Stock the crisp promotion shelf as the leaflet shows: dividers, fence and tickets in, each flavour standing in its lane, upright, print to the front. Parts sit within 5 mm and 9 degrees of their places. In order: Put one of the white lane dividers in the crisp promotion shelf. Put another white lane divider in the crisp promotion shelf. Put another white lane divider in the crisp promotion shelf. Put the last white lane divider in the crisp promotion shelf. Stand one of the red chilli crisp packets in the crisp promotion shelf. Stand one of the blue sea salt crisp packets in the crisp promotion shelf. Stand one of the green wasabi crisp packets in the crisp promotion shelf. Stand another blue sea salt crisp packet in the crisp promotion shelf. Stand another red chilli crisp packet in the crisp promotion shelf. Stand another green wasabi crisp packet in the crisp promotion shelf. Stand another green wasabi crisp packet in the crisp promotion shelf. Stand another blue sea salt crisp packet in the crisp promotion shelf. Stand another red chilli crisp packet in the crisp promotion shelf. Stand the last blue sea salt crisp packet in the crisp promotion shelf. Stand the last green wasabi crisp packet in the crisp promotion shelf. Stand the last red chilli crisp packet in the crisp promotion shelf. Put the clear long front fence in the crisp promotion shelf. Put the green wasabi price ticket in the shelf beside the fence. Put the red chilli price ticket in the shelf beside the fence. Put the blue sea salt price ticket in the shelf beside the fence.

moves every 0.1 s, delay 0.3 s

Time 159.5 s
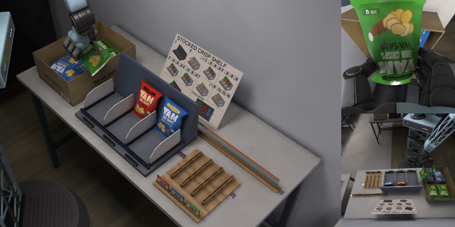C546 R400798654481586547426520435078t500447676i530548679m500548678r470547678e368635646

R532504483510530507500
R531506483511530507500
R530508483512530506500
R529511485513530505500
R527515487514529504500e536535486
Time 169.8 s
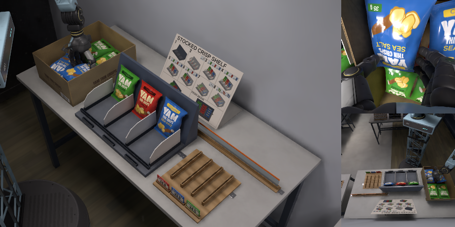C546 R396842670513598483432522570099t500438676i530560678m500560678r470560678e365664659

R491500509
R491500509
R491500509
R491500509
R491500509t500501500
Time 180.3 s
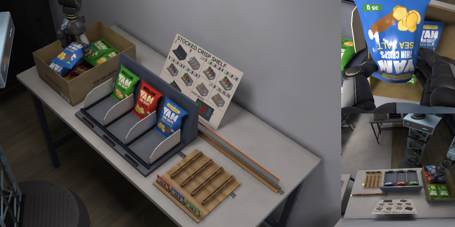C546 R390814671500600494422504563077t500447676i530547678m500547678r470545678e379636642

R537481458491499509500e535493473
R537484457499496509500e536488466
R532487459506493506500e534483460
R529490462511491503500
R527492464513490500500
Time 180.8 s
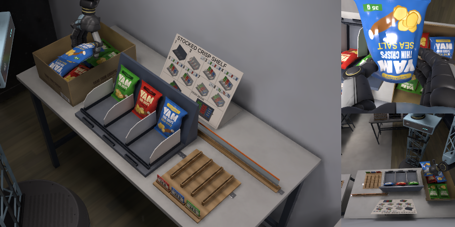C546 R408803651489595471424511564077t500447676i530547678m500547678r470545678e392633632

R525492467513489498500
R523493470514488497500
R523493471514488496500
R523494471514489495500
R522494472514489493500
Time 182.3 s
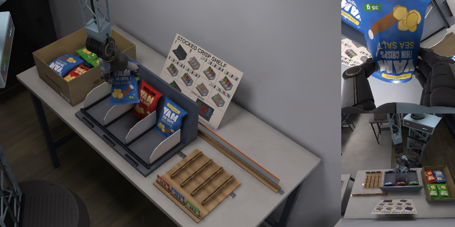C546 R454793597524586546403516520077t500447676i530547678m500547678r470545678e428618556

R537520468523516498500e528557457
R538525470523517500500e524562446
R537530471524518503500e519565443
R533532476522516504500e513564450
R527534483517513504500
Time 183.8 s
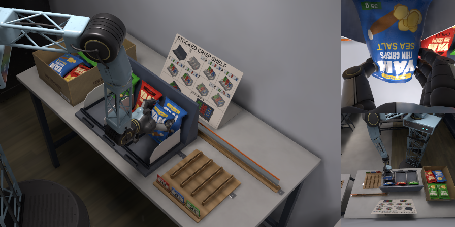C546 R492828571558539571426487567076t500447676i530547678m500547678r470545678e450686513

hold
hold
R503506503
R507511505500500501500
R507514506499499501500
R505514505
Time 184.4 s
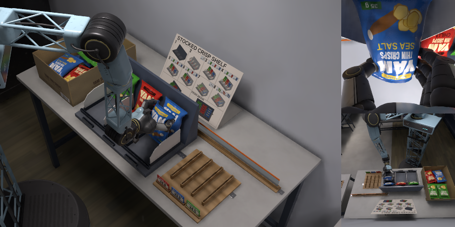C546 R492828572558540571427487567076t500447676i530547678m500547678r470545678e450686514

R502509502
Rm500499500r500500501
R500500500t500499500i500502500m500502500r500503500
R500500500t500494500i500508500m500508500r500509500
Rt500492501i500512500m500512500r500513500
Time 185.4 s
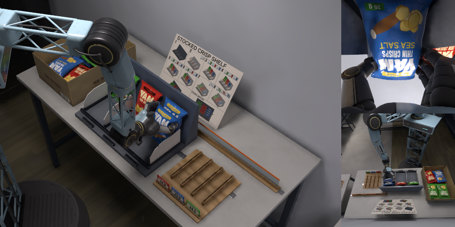C546 R495835574557541571426487566096t500439676i530559679m500559678r470558678e451692516

R500499499t500498500i500503500m500503500r500503500
R501497498t500500499i500502500m500501500r500502500
R500496499t500496500i500504500m500504500r500504500
R498496500t500499500i500502500m500502500r500502500
R498496500t500495500i500504500m500505500r500504500
R499496500t500499500i500501500m500501500r500501500
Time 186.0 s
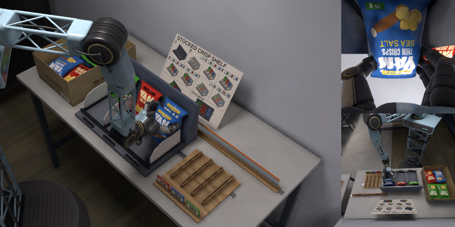C546 R495834573557541571426487566102t500436676i530562679m500561678r470562678e451691516

Rt500496500i500504500m500504500r500504500
R500499499t500499500i500501500m500501500r500501500
R499499499t500495500i500504500m500504500r500504500
R499499499t500493500i500507500m500507500r500507500
Rt500490500i500510500m500510500r500510500
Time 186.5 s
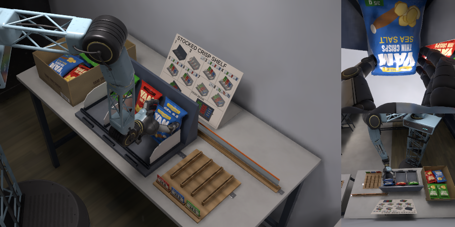C546 R495832573557541571426487566109t500433676i530565679m500565679r470565678e451690516

Ri500508499
Rm500504499
hold
hold
hold
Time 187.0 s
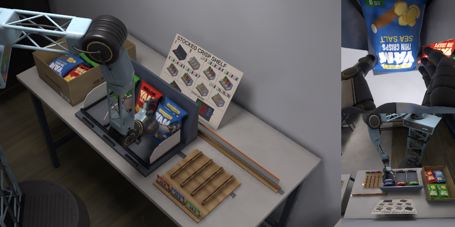C546 R494832573557541571426487566126t500425676i530574679m500574679r470574679e451689516

hold
hold
hold
hold
hold
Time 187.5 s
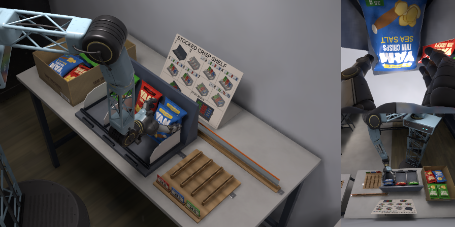C546 R494832573557541571426487566131t500422676i530577678m500576678r470576679e451689516

hold
hold
hold
R495494494
R490488488
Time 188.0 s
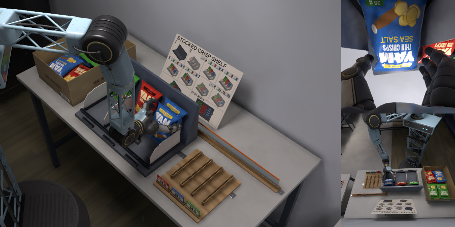C546 R494832573557541571426487566132t500421676i530577678m500576678r470576679e451689516

R484482482501500501500e495482484
R479479480501500503500e494477484
R474480489501500506500e495473491
R469482503501501511500t500503499i500498500m500498500e496471500
R461481515502502518500t500506499i500494500m500494500r500496499e496465508
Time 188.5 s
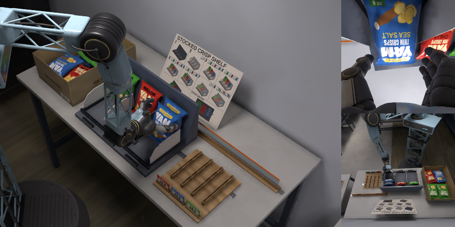C546 R490828568557541571426487566132t500421676i530577678m500576678r470576679e450685512

R454479523502502523500t500505500r500493499e495459514
R451480529502502526500i500494500m500494500r500491499
R451482535501503529500t500502500i500494500m500494500r500496500
R453485540500503530500t500502500r500497500
R455488543498502530500t500503500
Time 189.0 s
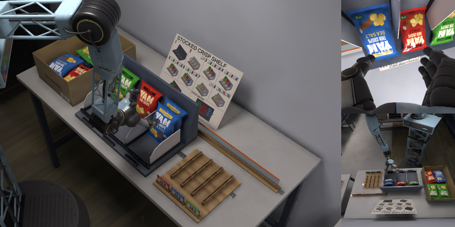C546 R471817571547552571435467568122t500426675i530572678m500572678r470572678e447666513

R456490545496502530500t500503500
R458493547494502529500t500500501i500499500r500498500
R459495549491502526500t500503501i500497501m500497501r500497501e495483530
R459497550489500523500t500501500i500499500m500500501r500499500e497488530
R459499550487496518500t500503499
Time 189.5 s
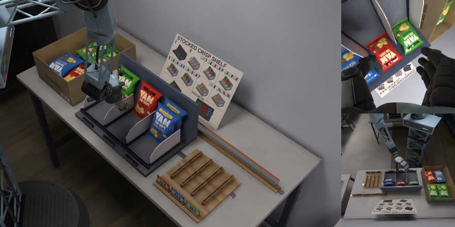C546 R445810592518571568466440572114t500429676i530567678m500566678r470567678e444647528

R461501549486492512500i500501500m500501500r500501500
R466503543487489505500t500501500e496498546
R471504536489487500500
R473504531491487499500
R476504527492488497500
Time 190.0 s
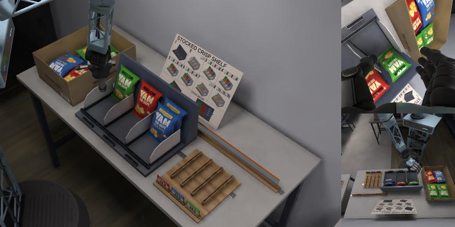C546 R423809619488585551486448584111t500432676i530565678m500566679r470565678e442641548

R480504523493488496500
R480504523493488495500
R480504521494489496500
R482505520494489495500
R483505518494490495500
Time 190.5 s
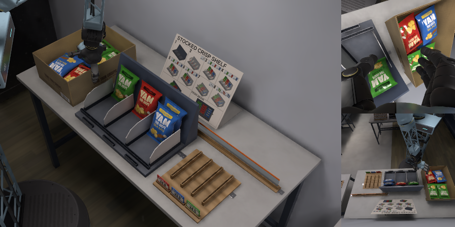C546 R409812635481593531465464586111t500432676i530566678m500566678r470566678e435639578

R483505518495491495500
R483506518495490494500
R484506517495490494500
R483506518495491494500
R481508519495491494500e463503540
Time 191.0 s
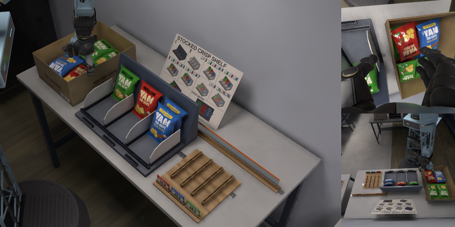C546 R399815646484597517446477581111t500432676i530566678m500566678r470566678e421636605

R479509521495491493500e464506537
R480509521495491493500
R482509518496492494500
R486507514497494495500
R491504509
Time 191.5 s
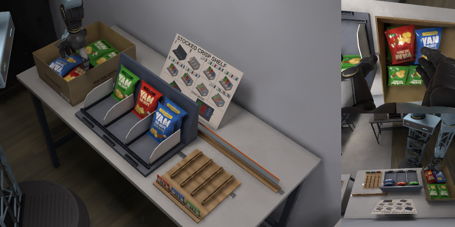C546 R389819656493600506430491571111t500432676i530566678m500566678r470566678e402638628

R496502504500498499500
R499501500500499499500
hold
hold
hold
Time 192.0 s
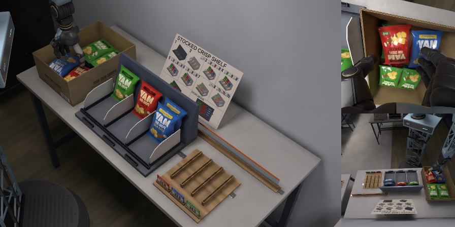C546 R383822663500600501423499564111t500432676i530566678m500566678r470566678e391641638

hold
hold
R502505504500499500500
R505512508499497501500
R509522514499495501500
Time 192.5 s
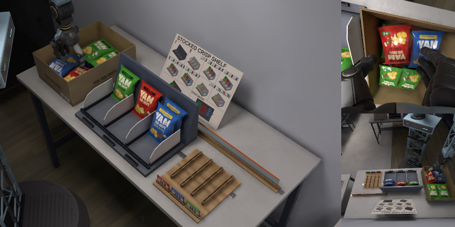C546 R383822663501600501423500564111t500432676i530566678m500566678r470566678e389641639

R513528518500494501500
R511531519500494500500
R510530517500495500500
R506527511500497500500
R503523504e503522505
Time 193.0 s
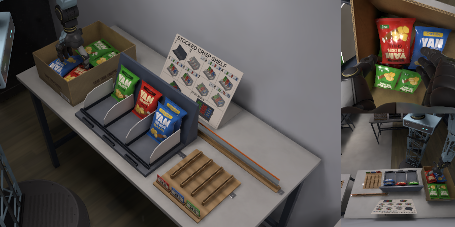C546 R386831669499600499419500559111t500432676i530566678m500566678r470566678e400652637

R500518500e499517506
R500514499e496511506
R500508499e495505505
Rt500498500i500502500m500502500r500502500e498501502
R499499501t500497500i500503500m500503500r500503500
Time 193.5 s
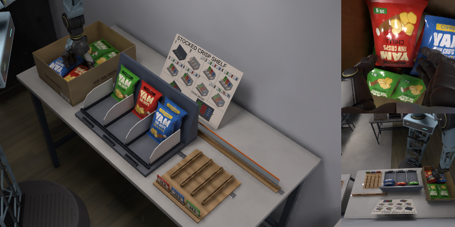C546 R389845674499600498416500555111t500432676i530566678m500566678r470566678e405668639

R498500501t500498500i500502500m500502500r500502500
R497500502t500496500i500505500m500505500r500504500
R497500502t500499500i500502500m500502500r500501500
R497500501t500496500i500506500m500506499r500504500
R498500501t500499500i500503500m500503499r500502500
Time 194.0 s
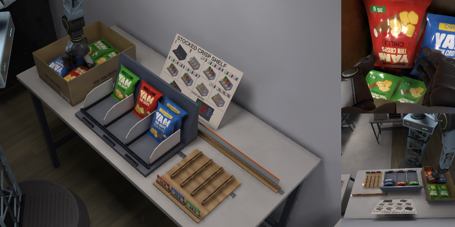C546 R389847674500600499416500554114t500430676i530568678m500567679r470568678e404669640

R498500502t500496500i500506500m500507499r500505500
R497500502t500499500i500503500m500503500r500502500
R497500501t500496500i500506499m500506500r500505500
R497499501t500498500i500503499m500503500r500503500
R497500501t500495500i500506499m500505500r500507500
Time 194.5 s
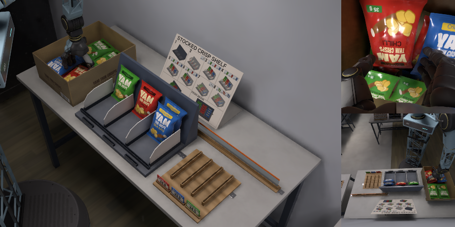C546 R388847675500600499416500554123t500427676i530573679m500573678r470571678e403669641

R497500502t500493500i500509499m500508499r500510499
Rt500493500i500510499m500509499r500511499
Rt500499500i500504500m500503500r500505499
R501498499501500502500t500499500i500502500m500502500r500504499
R501496499503500505500t500501500i500499500m500499500r500501499
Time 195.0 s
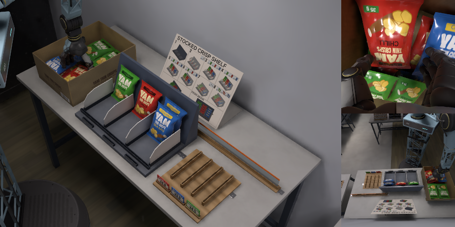C546 R386847676500600499416500554136t500421676i530580678m500580678r470579679e402669642

R502496498504500506500t500501500i500499500m500499500r500501500
R503496498503500505500t500505501i500497501m500497501r500498501
R506498496501499502500t500499500i500498500m500498500r500498500
R510501493500499499500t500502500i500495500m500495500r500495500
R511502491499499498500i500495500
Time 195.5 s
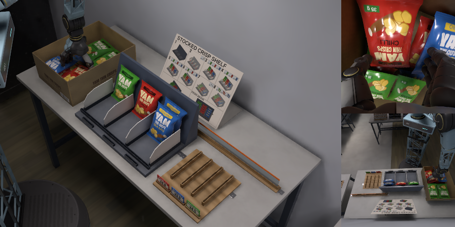C546 R386846676495600502416495554142t500418676i530583678m500583678r470583678e409669637

R510502492498498498500i500495500m500495500r500495500
R508501495499499498500t500498500i500499500m500499500r500499500
Rt500501500i500498500m500498500r500498500
Rt500499500i500499500m500499500
Ri500499500r500500499
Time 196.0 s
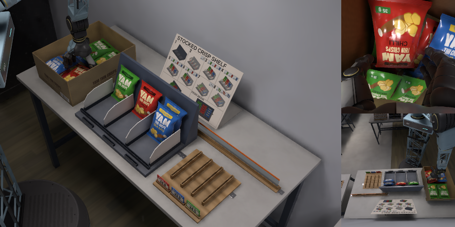C546 R390846672494600502415494553134t500421676i530578678m500578678r470578678e412670633

Rt500503500i500498500m500498500r500498500
Rt500501499i500501500m500499500r500499500
Rt500501499i500501500m500501500
Ri500501500m500501500
R500501500
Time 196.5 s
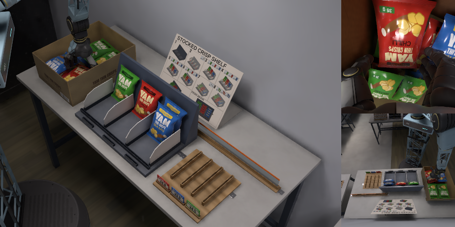C546 R392846672495600502415495552132t500420676i530575678m500576678r470576678e411669634

R499506499
R499512498
R499514498
R499515498501501500500
R500515497
R499513498t500502500i500498500m500498500r500498500
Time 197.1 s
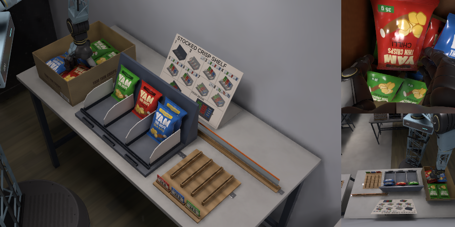C546 R392850671495600502415495552130t500422676i530576678m500576678r470575678e410671635

R499508499t500502501i500499500m500499500r500499500
R498502501t500506501i500498500m500498500r500497500
R498499501t500503500i500497500m500497500r500497500
R498499501t500503500i500495500m500495500r500495500
R498500501t500502500i500495500m500495500r500495500
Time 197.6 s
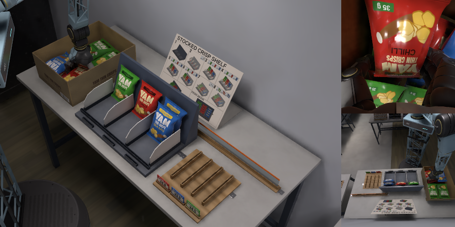C546 R391856671495600503415494553128t500423676i530575678m500574678r470574678e407676639

Rt500504500i500495500m500495500r500495500
R498500500t500503500i500495500m500495500r500495500
R498499501t500504500i500495500m500495500r500494500
R498499501t500506500i500495500m500495500r500495500
R499499501t500504500i500495500m500495500r500495500
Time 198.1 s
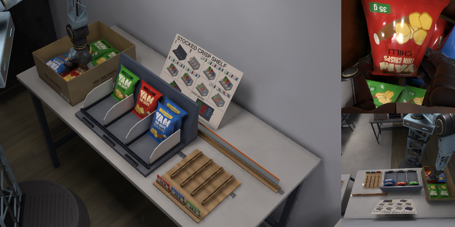C546 R390856671495600503415495553117t500428676i530568678m500568678r470567678e406676640

R499499500t500507500i500495500m500494500r500495500
R498498500t500504500i500495500m500494500r500495500
R498498501t500507500i500495500m500494500r500495500
R498499501t500509500i500495500m500494500r500494500
R498499501t500510500i500495500m500495500r500495500
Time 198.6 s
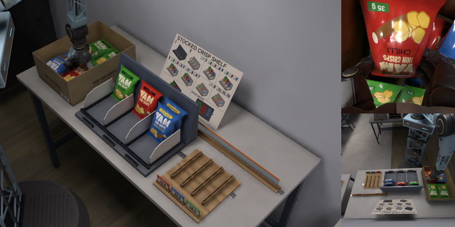C546 R389855672495600503415495553103t500434676i530561678m500561678r470560678e406676640

Rt500503500i500495500m500496500
R499499500t500502500i500496500
Rt500502500
R500499500t500504500
Rt500501500
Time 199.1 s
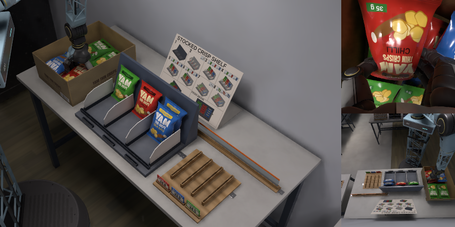C546 R388855673495600503415495553090t500441676i530555678m500554678r470554678e405675641

Rt500504500i500497500m500497500r500497500
Rt500507500i500495500m500495500r500495500
Rt500508500i500495500m500494500r500494500
Rt500507500i500495500m500495500r500495500
Ri500495500m500495500r500496500
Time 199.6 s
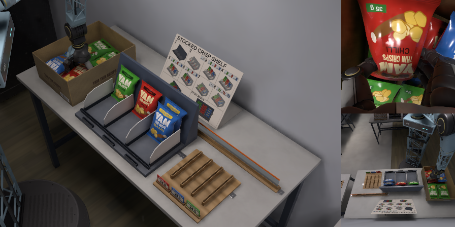C546 R388854673495600503415495553087t500443676i530553678m500553678r470553678e405675641

Rr500496500
Rt500502500
Ri500497500
Rt500501500
hold
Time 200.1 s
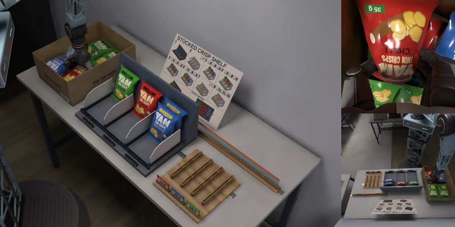C546 R388855673495600503415495553075t500449676i530548678m500547678r470547678e405675641

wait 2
R500493500t500501500i500499500
R500484500t500500499
R500472500500500499500
R500463500
R499454500499500498500t500501500
R500450499498500498500
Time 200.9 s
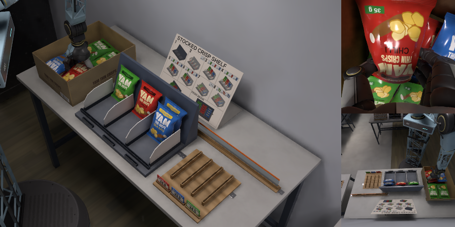C546 R388850673495600503415495553076t500448676i530547678m500547678r470546678e405672640

R499452500498500498500
R500459500
R500470500499500499500e505479484
R500481500e503487490
R500491500e502494495
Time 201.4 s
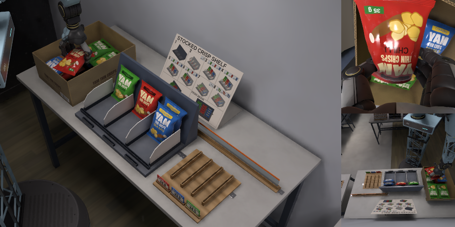C546 R388825673499600502415499553077t500447675i530547678m500547678r470546678e404651634

R500497500499500500500e502499498
Re501501499
hold
hold
hold
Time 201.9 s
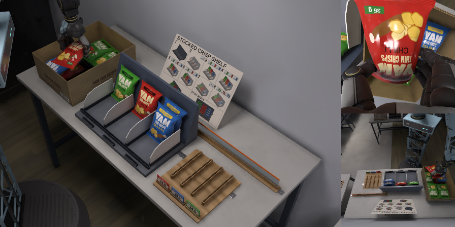C546 R388818673500600500415500553077t500447675i530547678m500547678r470546678e405643629

hold
hold
hold
hold
hold
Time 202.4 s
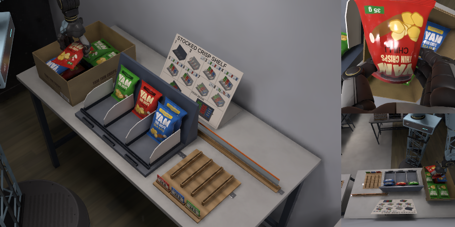C546 R388818673500600500415500553077t500447675i530547678m500547678r470546678e405644629

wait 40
R503494496502501502500
R508488492504503504500
R514484486507505506500e519484472
R517484481508506508500
R518484480509507508500
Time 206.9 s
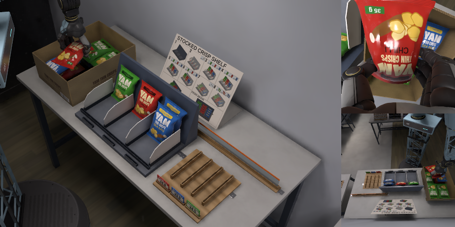C546 R389817672499600501416499554076t500447675i530547678m500547678r470546678e406643627

R519486479510509508500
R519488479510510508500
R519489479510511508500
R519489478510511508500
R523489473512514508500
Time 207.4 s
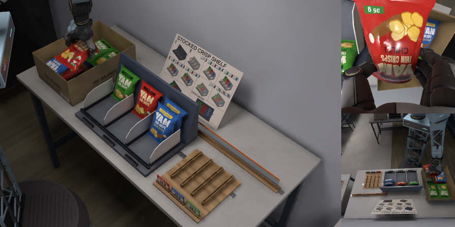C546 R398808662487597520426477563076t500447675i530547678m500547678r470546678e418635608

R529489466516518509500e521498447
R532490461518520507500e517499451
R534492457519517502500e515502456
R536494456518513495500e513506462
R535497457516508487500
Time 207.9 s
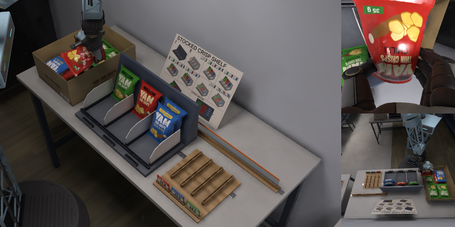C546 R411802647482587547450451571076t500447675i530547678m500547678r470546678e432633580

R535500457515504479500
R536503458513503474500
R537506457510505470500
R537511457508506468500
R536516460506507468500
